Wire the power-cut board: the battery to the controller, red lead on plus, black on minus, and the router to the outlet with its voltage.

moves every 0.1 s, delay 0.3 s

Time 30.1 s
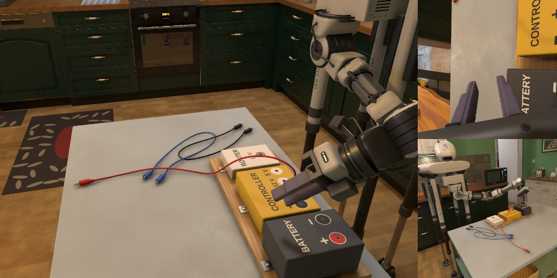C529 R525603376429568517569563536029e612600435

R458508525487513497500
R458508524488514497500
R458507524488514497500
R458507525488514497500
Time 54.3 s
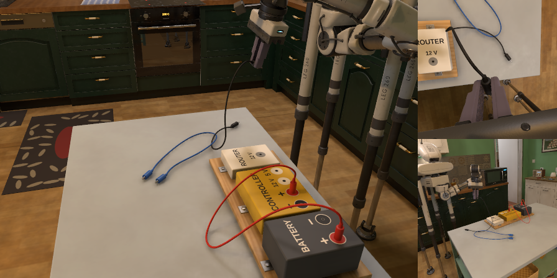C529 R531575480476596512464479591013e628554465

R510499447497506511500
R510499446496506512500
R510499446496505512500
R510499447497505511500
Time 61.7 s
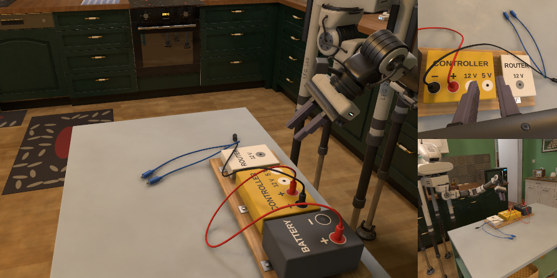C529 R542595426442581506457463583026e643588468

R486502535509488488500
R486503535508488489500
R487507534508489489500
R488511533509489488500
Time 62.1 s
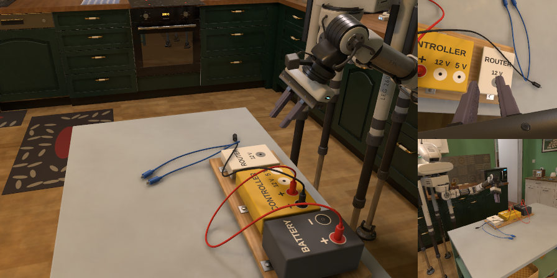C529 R536596441455589508438462569026e640581466

R488516532509489488500
R488519531509489489500e480498494
R489520531509488489500e478502494
R489520532509488488500e479501494
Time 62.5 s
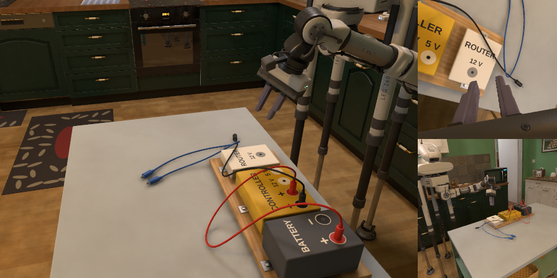C529 R531599454468594512423466554026e633575463

R489520532509489488500e478499494
R488520531509489489500
R488520531508488489500
R488520531508488489500
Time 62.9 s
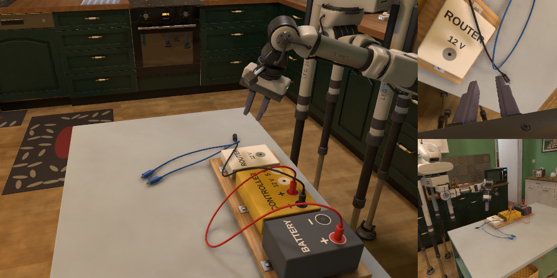C529 R526608468482596521410475536026e624575461

R489520531509489488500
R490521527508490489500
R493523520507491491500
R496521512505493494500
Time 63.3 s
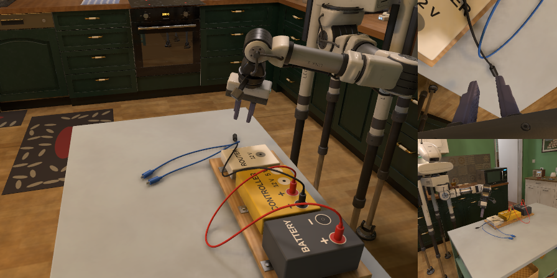C529 R521618483495595532402490515026e613576460

R498516505503496496500
R499509502502498498500
hold
hold
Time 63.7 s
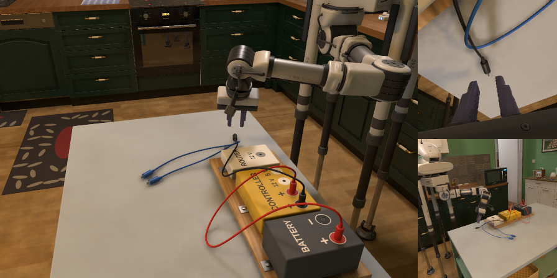C529 R518627489501592539400500504026e608580459

hold
hold
R501504501
R501508503
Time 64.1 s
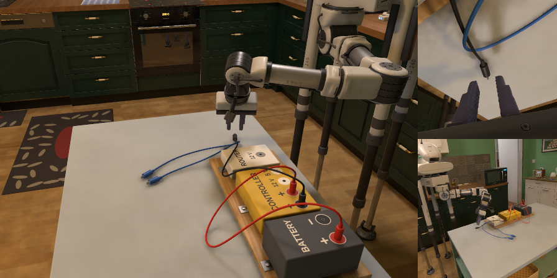C529 R518627489501592540400500503026e608581460

R501514504
R501517504
R500517502
R500513501
R500509500
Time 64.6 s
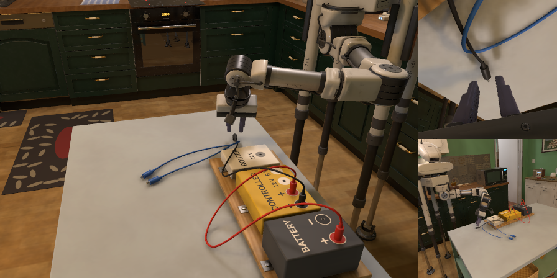C529 R519632490502592540400500504026e609583460

R500506500
hold
hold
R500500500499500500474
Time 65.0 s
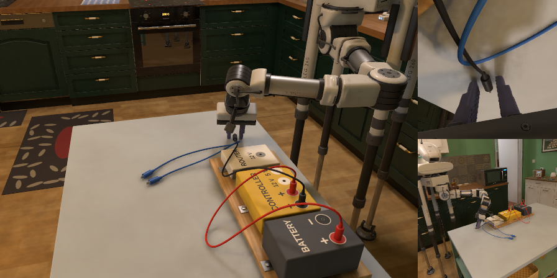C529 R519637491502592540400500503026e609585460

hold
hold
hold
hold
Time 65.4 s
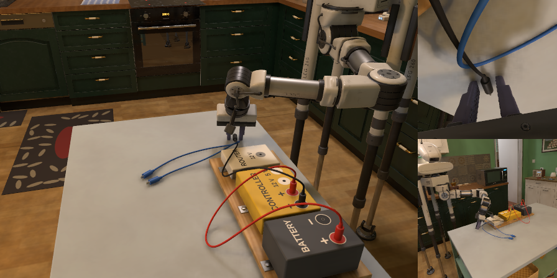C529 R519637491502592539400500503026e609585460

hold
hold
hold
R500499500
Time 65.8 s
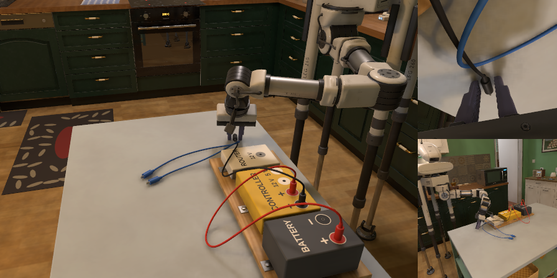C529 R519637491502592539400500503013e609585460

R500496500
R500492500
R500486500499501501500
R499481499498502502500
R499479499496504505500e504491499
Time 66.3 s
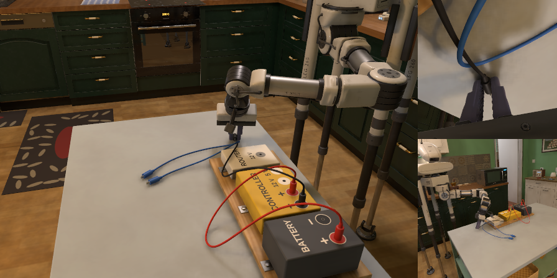C529 R519636491502592539400500503013e609584460

R499478498494507507500e505492500
R499478498493508508500
R499479498492508508500
R500486499494506506500
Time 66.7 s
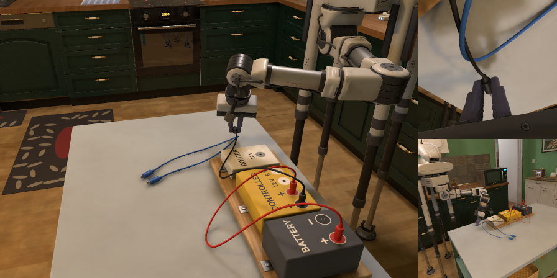C529 R518627490498594534401494510013e610581460

R499490499496504504500
R499495500
hold
hold
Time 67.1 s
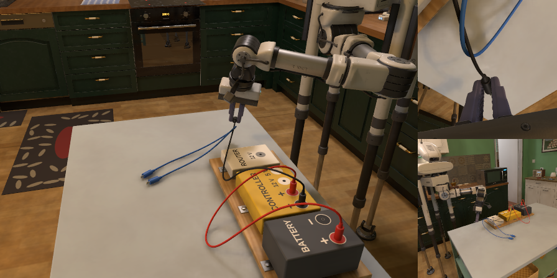C529 R518621490492596526403487519013e612576460

R498496496500501500500
R495491490499501501500
R489481481498502502500
R483471472497503503500
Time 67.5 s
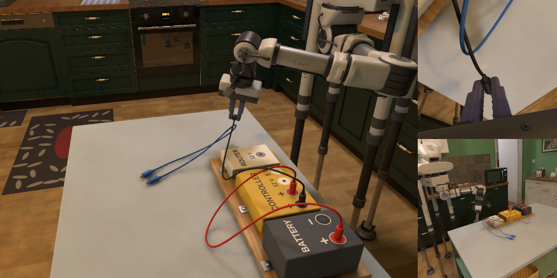C529 R518619489491596525403486521013e612576460

R480465467497503503500
R479464464496503503500
R478464464496503504500
R478463464496503504500
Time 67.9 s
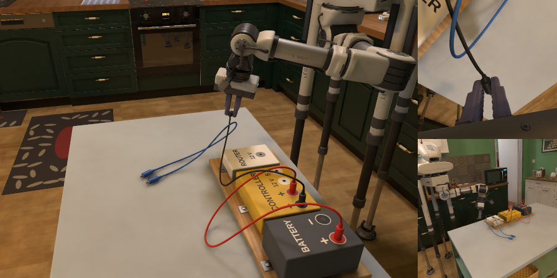C529 R512610480489597523404483524013e607570460

R479463463496504504500
R480465463496504504500
R485471461495505505500
R491477459493506507500
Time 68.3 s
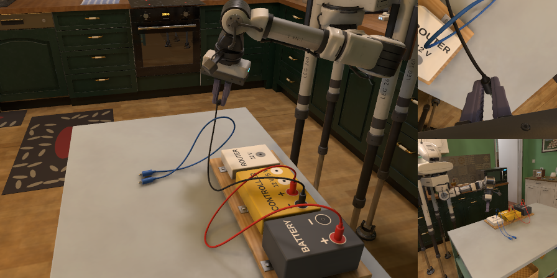C529 R503594464485597518407480530013e598561461

R499486455491508509500e505500501
R506493452489510511500e514505498
R510496450489511512500e517509496
R510495451489511512500
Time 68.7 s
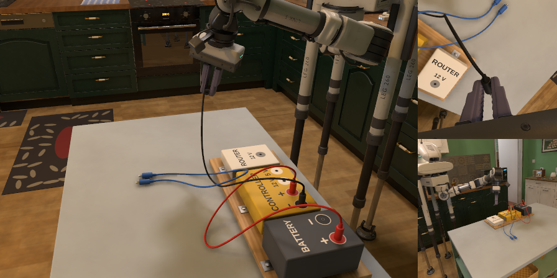C529 R498582447478597512412475540013e594556462

R510497452489511511500
R509497452489511511500
R509496452489511511500
R510495452489511512500
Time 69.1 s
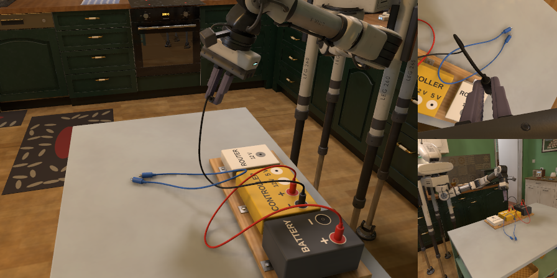C529 R502580426463593502425469558013e601560461

R511495452488511512500
R514497455488511511500
R522500463489510511500
R532504470489510511500
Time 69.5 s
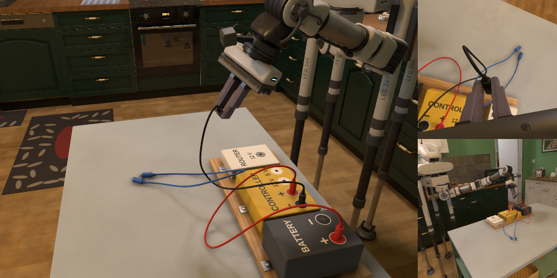C529 R507578403445583494443468576013e603564460

R542506477489511511500
R547508482490511511500
R549509484490511511500
R549509484490511511500
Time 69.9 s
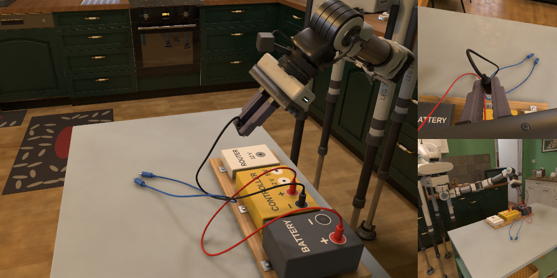C529 R520579389431572491461474588013e613571460

R549510484490511511500
R546513485490510511500
R536521489490510510500
R524530493490510509500
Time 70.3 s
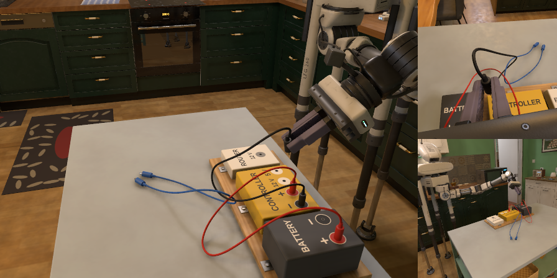C529 R541583382419559493480483596013e626582462

R512537496492508508500
R504540499494507507500
R499535501496505504500
R499528501497503502500
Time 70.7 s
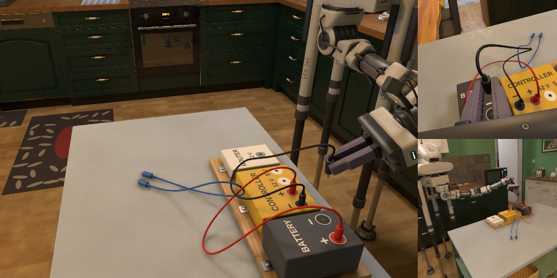C529 R552593379412547497493494600013e629593464

R500518500
R500510500
R500503500500500500500
R500501500
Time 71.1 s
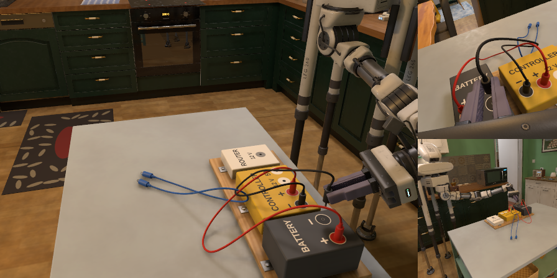C529 R553608379409542500500500600013e628600465

hold
hold
R500501499
R500504499
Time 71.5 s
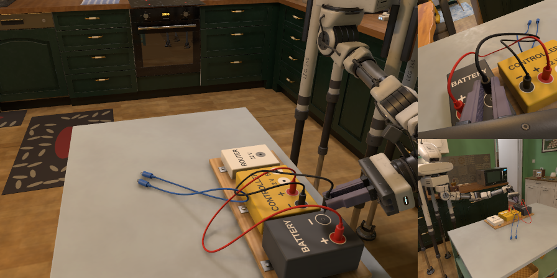C529 R552609379409542500500500600013e628600465

R500506499
R500508500
R500507500
R500506500
R500505500
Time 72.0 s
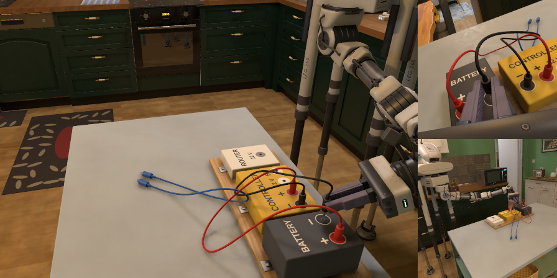C529 R552611378409542500500500600013e627601465

R500505500
R500509500500500499500
R500514500500500498500
R500516500500500497500
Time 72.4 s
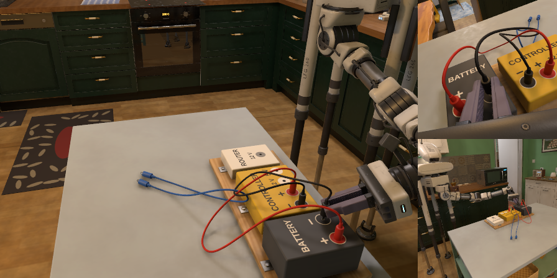C529 R552613379409542500500500600013e627602466

R500518500500500496500
R500516500
R500515500
R500510500501500497500
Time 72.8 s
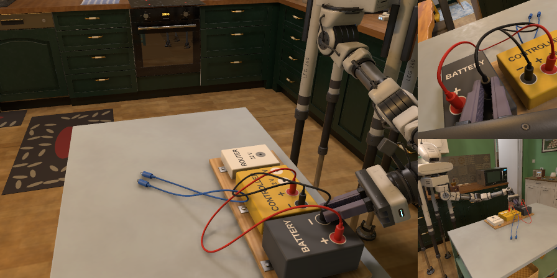C529 R552616379409542500500501600013e627603466

R500504500501500499500
R500501500
R500499500501500500500
R500498500
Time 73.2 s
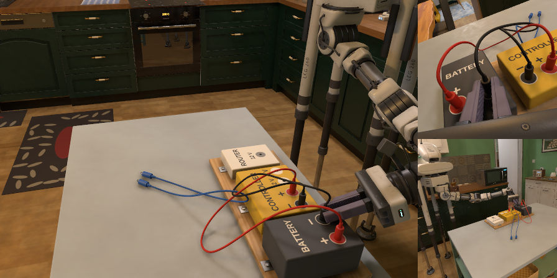C529 R552616379409542499500501600013e627603466

hold
hold
R500498500500500500516
hold
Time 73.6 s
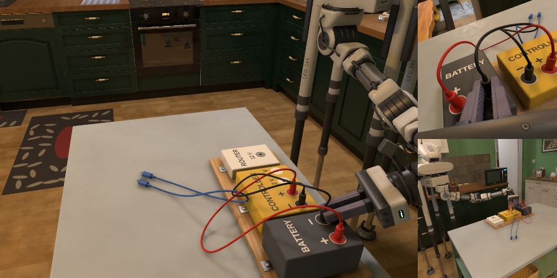C529 R552616379409542500500500600013e627603466

hold
hold
hold
hold
R502500500
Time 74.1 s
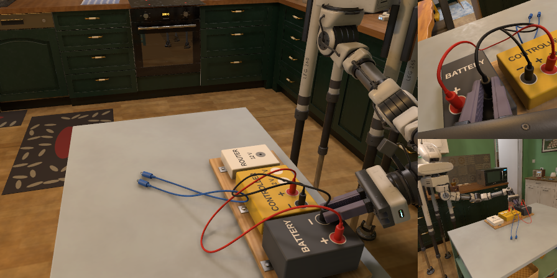C529 R552615379409542500500500600029e627602466

R505498500
R510493500
R516487500502498500500
R517479499506494499500
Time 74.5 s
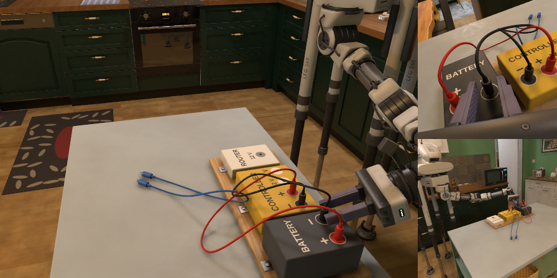C529 R553615379409542500500500600029e628602466

R513471499509491498500
R507467500511489497500
R502465501513487497500
R496466504513487497500
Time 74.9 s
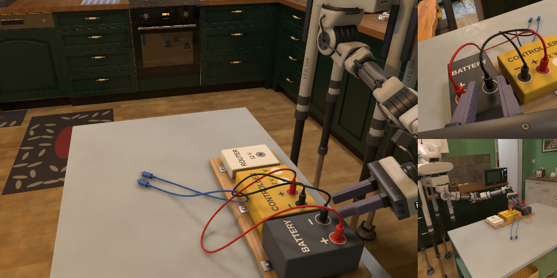C529 R559608378410543497494494600029e633600467

R490467506513487497500
R486469508513487497500e503485497
R485469508513487497500
R482472509513487497500
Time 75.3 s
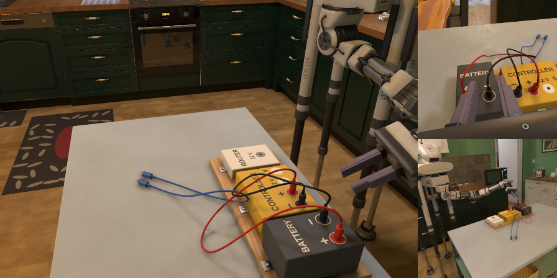C529 R559593379413548489475477594029e638593467

R479478512513487497500
R475487514513487497497
R472495516513487497500
R469500518513487497500
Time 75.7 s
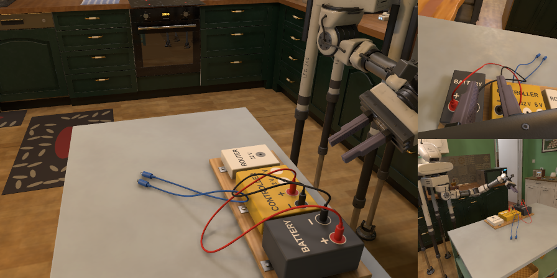C529 R552580383418555482456461581029e639586466

R468501519513487498500
R468502519514487497500
R469501518513487497500
R469501519513487497500
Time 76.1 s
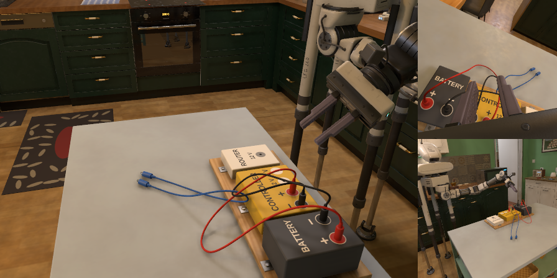C529 R539578390425563478440450562026e636581465

R469502519513487497500
R468501519513487497500
R468501519513487497500
R469501520513487497500
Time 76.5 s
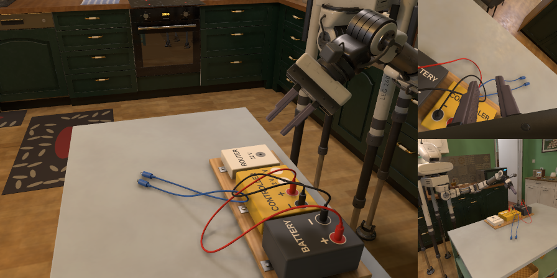C529 R524579399433571478427442536026e630574463

R469501519513487497500
R469503519513487497500
R470505519513487497500
R472511518513487497500
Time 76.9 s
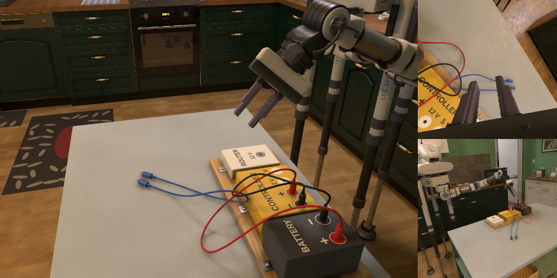C529 R512580407440577479420441513026e619567461

R473517517513487497500
R475523516513487497500
R476525516513487497500
R476525516513487497500e474509501
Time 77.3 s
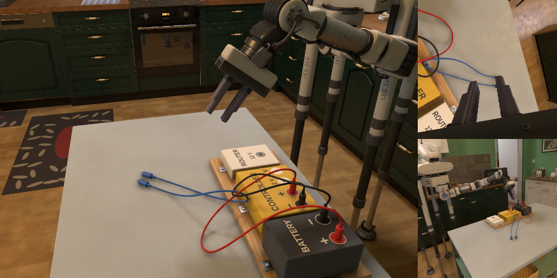C529 R499583415447583484418445485026e607564460

R476525516513487497500
R476525516513487497500
R476525516513487497500
R475524516513487497500
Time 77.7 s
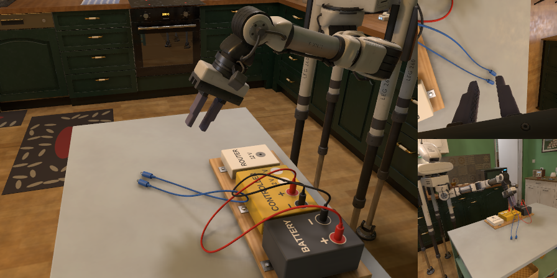C529 R489594421453588491421454459026e595567460

R475525516513487497500
R476524516512487497500
R476524516512487497500
R475524516513487497500
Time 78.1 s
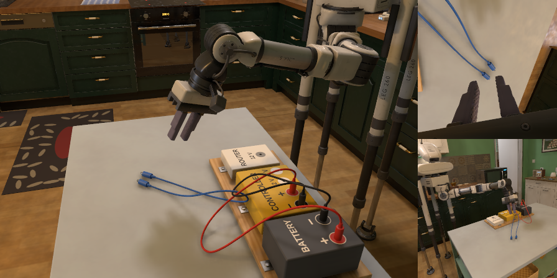C529 R478604428459591501429468437026e583571462

R475525516513487497500
R479526514512488497500
R485527511510490498500
R491523506508492498500
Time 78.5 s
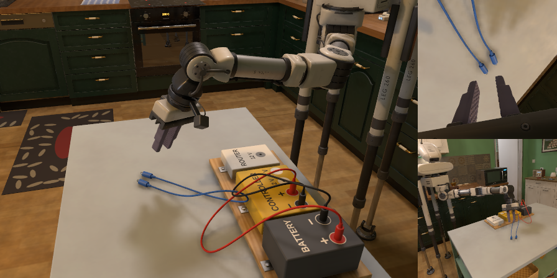C529 R467615435462592510443485419026e570575467

R496516502505495499500
R499508501
R500503500
R500501500500500500500
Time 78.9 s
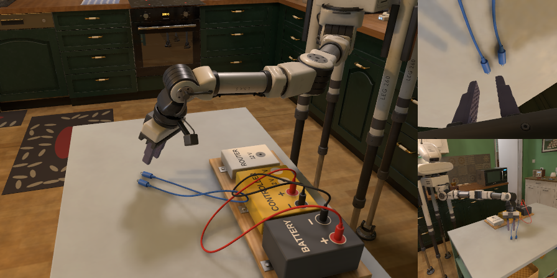C529 R462626439463591519455500411026e564579470

R500500500
hold
R499502500
R498506501
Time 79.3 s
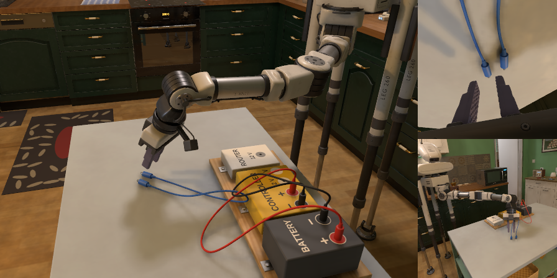C529 R462627439463591519455500411026e564580470

R496512502
R494517503500499499500
R495518503
R497517502
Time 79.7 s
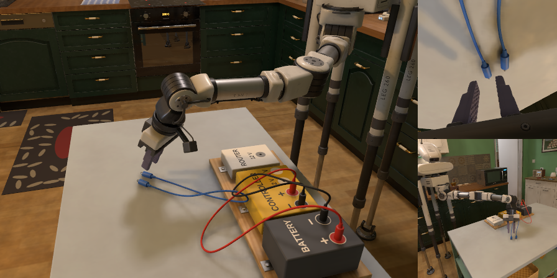C529 R460631440463591519455500411026e563581470

R500513500
R500508500
R500504499
hold
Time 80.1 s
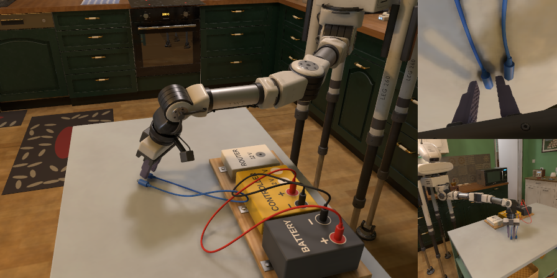C529 R459637441464591519456500410026e561584472

hold
R500500501500500500475
hold
R500500500
hold
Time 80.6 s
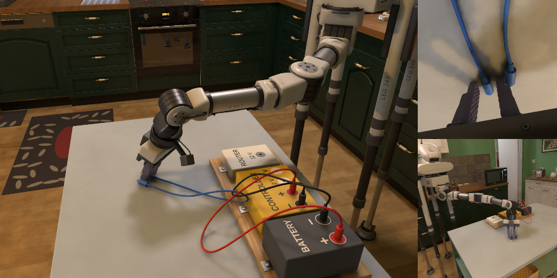C529 R459638441464591518456500410026e561585472

hold
hold
hold
hold
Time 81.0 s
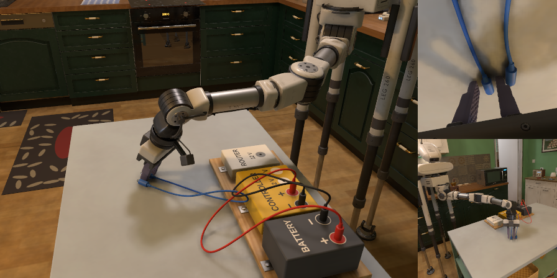C529 R459638441464591518456500410016e561585472

R500499500
R500496500
R500492500
R500486500498501500500
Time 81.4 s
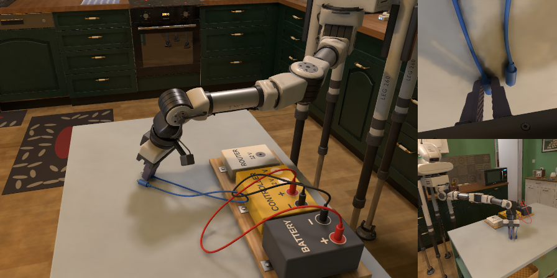C529 R459638441464591518456500410013e561585472

R500481499497503500500
R501478499494505500500
R500478499491508500500
R500478498490509500500
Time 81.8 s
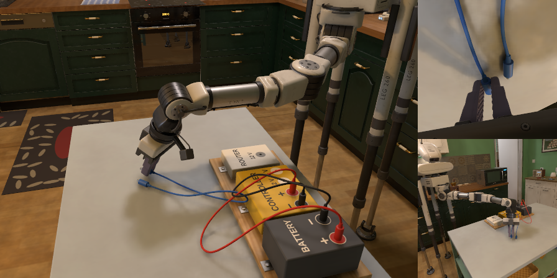C529 R459631440464592516453497412013e562582471

R500479499490509499500
R501484499492507499500
R500490499495505500500
R500496499
